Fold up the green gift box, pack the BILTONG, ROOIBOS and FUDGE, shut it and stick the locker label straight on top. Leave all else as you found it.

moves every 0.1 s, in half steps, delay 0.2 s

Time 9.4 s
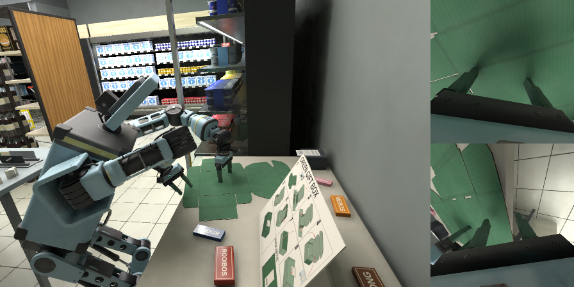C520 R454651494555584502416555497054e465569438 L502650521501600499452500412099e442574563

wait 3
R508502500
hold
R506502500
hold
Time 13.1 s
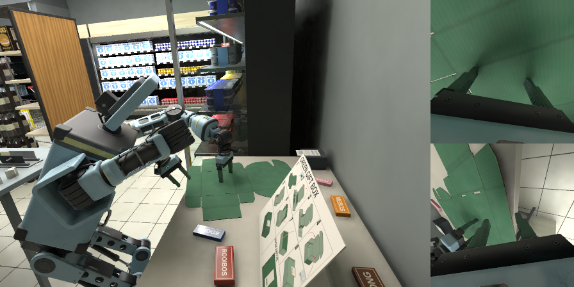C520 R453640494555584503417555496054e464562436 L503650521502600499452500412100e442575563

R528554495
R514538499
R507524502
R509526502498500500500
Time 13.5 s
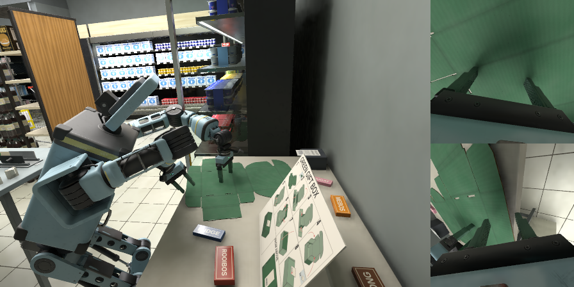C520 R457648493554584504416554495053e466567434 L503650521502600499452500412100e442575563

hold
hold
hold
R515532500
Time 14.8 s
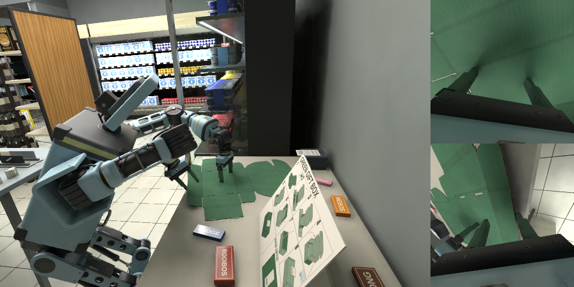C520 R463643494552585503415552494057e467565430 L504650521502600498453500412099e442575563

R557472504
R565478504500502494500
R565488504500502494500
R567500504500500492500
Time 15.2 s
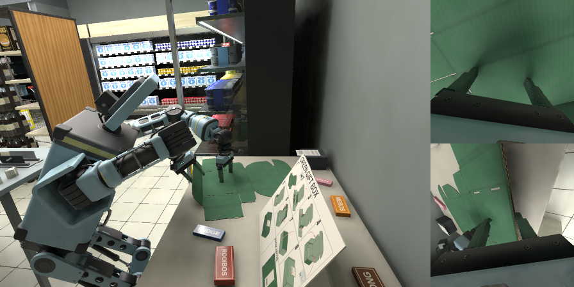C520 R470636494554584504416555494055e466561426 L504650521502600499453500412099e442575563

R567514504500500494500
R563528503e506516499
R554538503
R544546503
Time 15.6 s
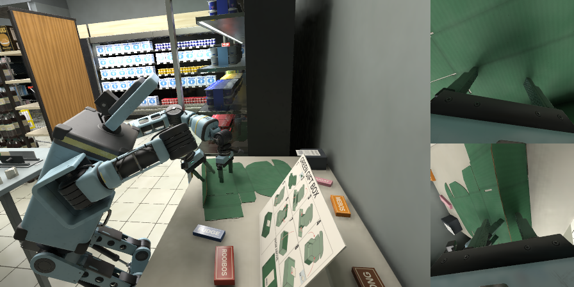C520 R484636495557582504418557494055e467562423 L504650521502600499453500412099e442575563

R533554502500500498500
R532566502
R529564501
R509506504500500502500 L509508502500500502500
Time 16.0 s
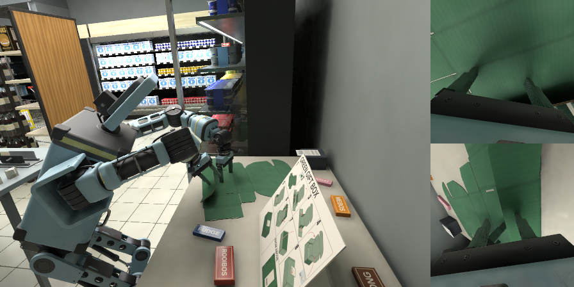C520 R489641496558582504419558494052e469566423 L504650521503600498453500412099e442575563

hold
hold
hold
hold
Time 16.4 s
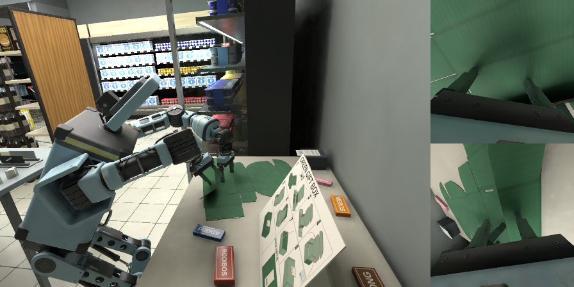C520 R490641496556583504417556494054e469566423 L505650521502600498453500412100e442575563

R492486500500500498500 L498518500
R481460499 L496526501500502502500
R484442500 L494536501501502504500
R495440497500500500540 L494544500
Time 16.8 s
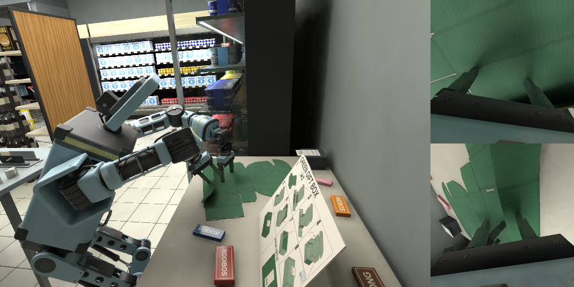C520 R488638496557582504418557494055e468565423 L505650521503600498453500412100e442575563

R518462481498496500540 L492546500501504504500
R540488463497486503540e501490448
R550502454490468509533
R550506452485452512500
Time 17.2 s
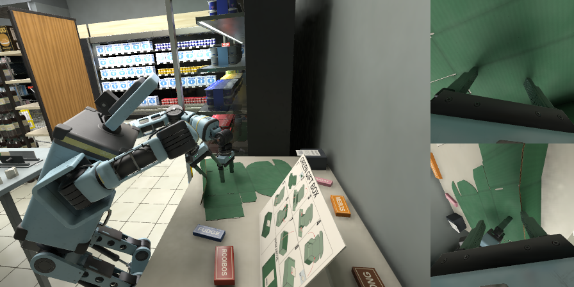C520 R489628493557582505418557491084e467559419 L505650521503600498453500412100e442575562

R552510454481444515500
R555512457481440515500
R557516463481440515500
R557518471481440515500
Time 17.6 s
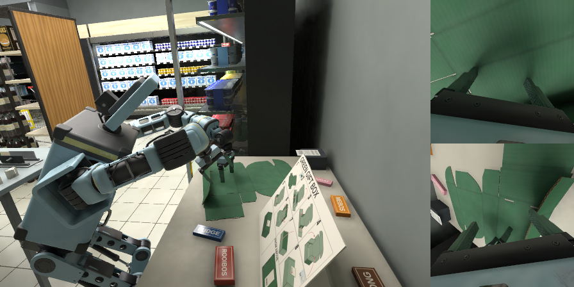C520 R499628483545588514423546457110e468561403 L505650521502600498453500412100e442575562

R559524479482440517500
R558530483484440517500
R556532486483440515500
R554536486483440515500
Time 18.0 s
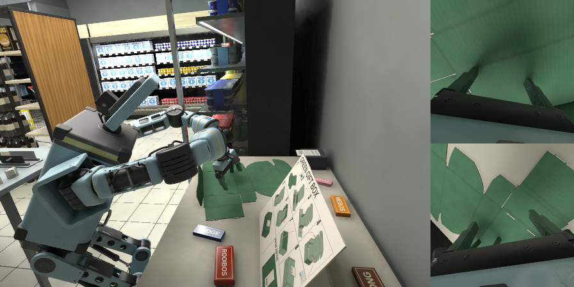C520 R511632477526595518446530421110e469568396 L505650521502600498453500412100e442575562

R545546491481440515500
R532556494483442513500
R518562499486452512500
R508564500488464509500
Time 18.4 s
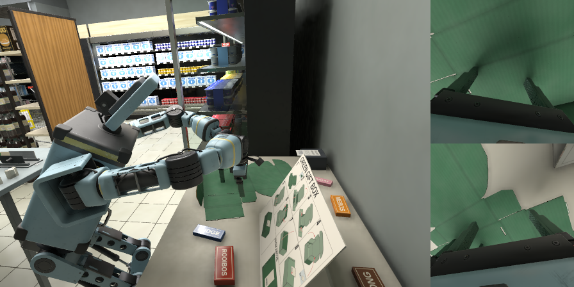C520 R521641474508599513485514402110e472577404 L505650521502600498453500412100e442575562

R504554501493478504500
R504536501e500508508
R504524501e501502504
R504526501
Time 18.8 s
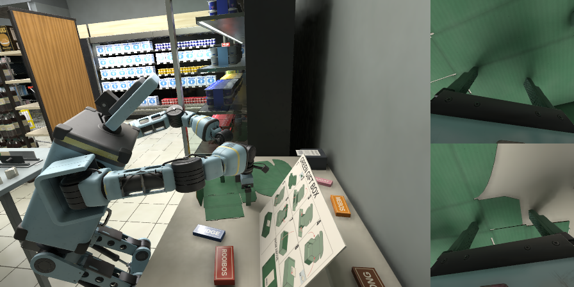C520 R522651474500600507507507400109e473586412 L505650521502600498453500412100e442575562

R504526501502500501500
hold
hold
R510522508506498500500
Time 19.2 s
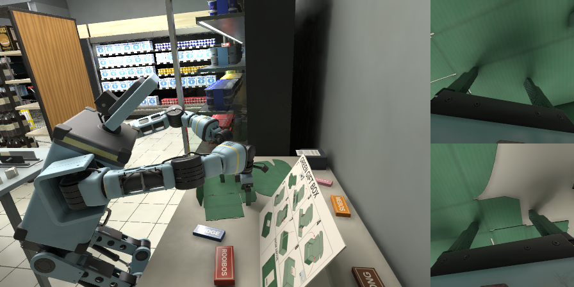C520 R522652474500600504507504400109e473585414 L505650521503600498453500412100e442575562

R516520515
R516518529
R513514542
R506496542
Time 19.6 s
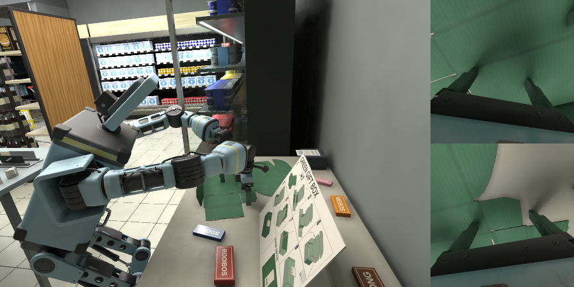C520 R523652475500600503506503400110e473585417 L505650521503600498453500412100e442576562

R502474532
R504504501500500500500 L504504501500500500500
R501522498
hold
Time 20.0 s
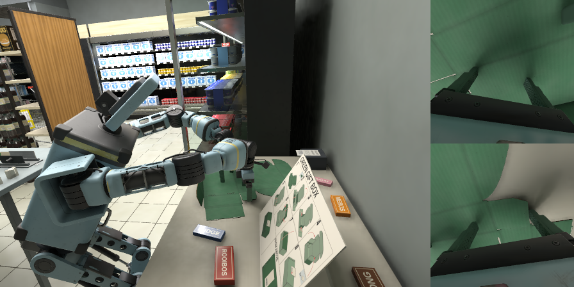C520 R524649479500600504507504400110e472585421 L505650521502600499453500412099e442575563

L505504503500500500500
hold
R504504501500500500460
R502504501500500500460
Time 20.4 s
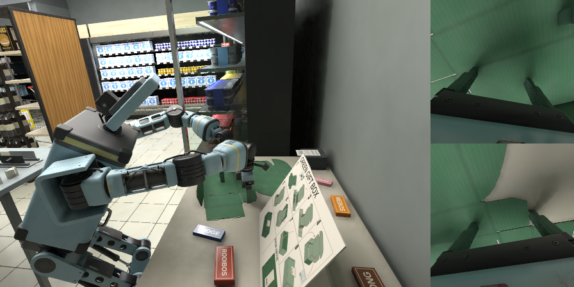C520 R524652478499600502506502400110e473586421 L505650521502600499454500411100e442575562

R502504500500500500460
R499504504502500500460
R500504506502500500466
hold
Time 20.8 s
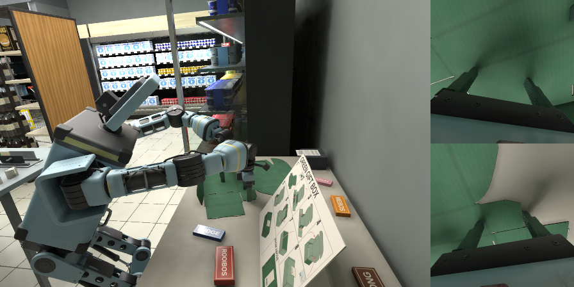C520 R525652478500600502507502400077e472586421 L505650522502600499453500412100e442575563

hold
hold
hold
hold
R496500509 L500496506
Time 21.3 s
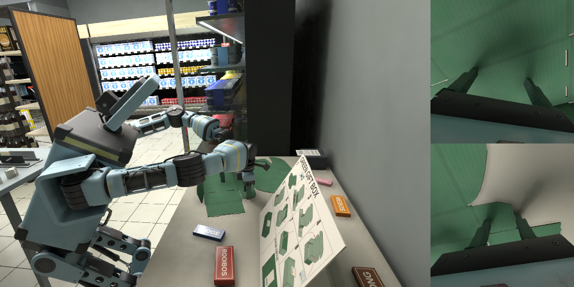C520 R525652478500600503507503400052e473586421 L505650521502600499453500412100e442575562

R497496513500500502540 L498490515
R502494518502496501540 L497490528504494499500
R505494521506492500540 L494496534508488500500
R503506514504494499540 L496512524
R503516503502498500532 L498524507
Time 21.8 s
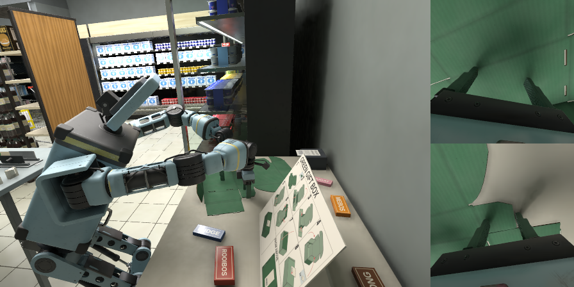C520 R525651480499600504508504400064e472586423 L505648525502600500455501411100e441574565

R500514502 L498526500
L500532500
L498534500
hold
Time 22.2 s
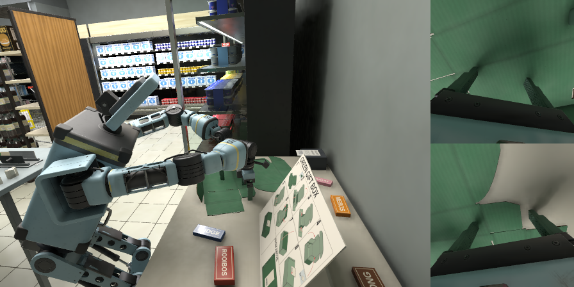C520 R525652483500600506511506401109e472587425 L504650528502600501458502409099e441575566

hold
R500512502
R499510513
R499512527
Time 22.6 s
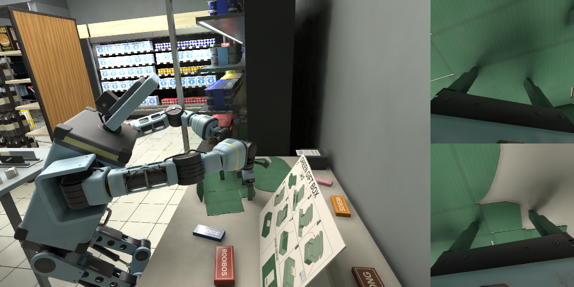C520 R525652483500600506512505401109e472587425 L504650528502600499458500409099e441575566

R496508540 L500532500
R495490538
R500468523
R497450530 L500532500508500498500
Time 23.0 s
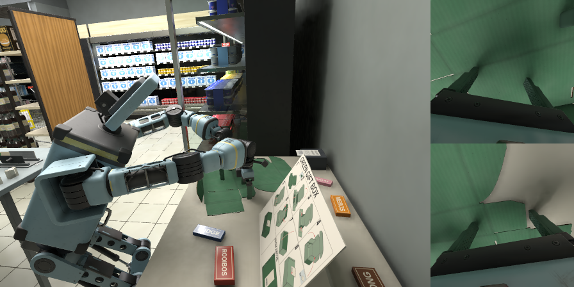C520 R524652487500600504511504401110e471588431 L504650528501600499458500409098e441576566

R496456532
R499492504
R503534472
R505552472
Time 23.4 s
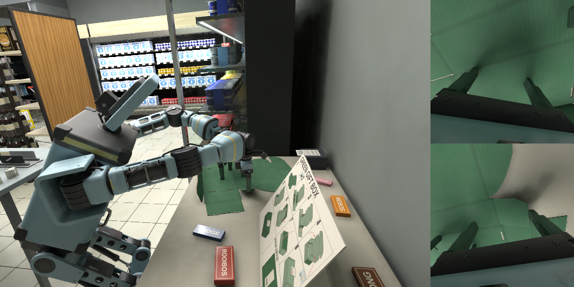C520 R524643489500600504510504401110e469584434 L504650528501600500458500409099e441576566

R506546490
R501528514
R501506527
R498486525
